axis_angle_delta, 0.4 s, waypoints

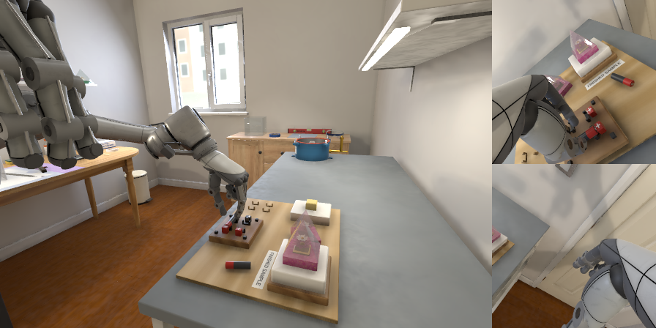R 645 -6 303, 0 0 -100, 100 0 0, 104, tips 9 -10 133, 25 112 135, 7 113 135, -11 113 131. L 616 354 65, 0 3 -100, -100 -5 0, 11, tips 15 -32 134, 16 -69 135, 7 -48 70, -11 -45 62. Camera 878 -102 328, -41 87 -27, 91 42 -3

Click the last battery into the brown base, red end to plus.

right position: 0.0 0.0 0.0; rotation: 0.93 -0.15 -0.33 0.1
left position: 2.3 -3.5 0.1; rotation: -0.02 0.01 -1.00 23.0; gripper: 1.3; thumb: 0.0 0.2 0.0; index: 0.0 -0.2 0.0; middle: -0.1 0.0 0.7; ring: 0.0 0.1 0.8
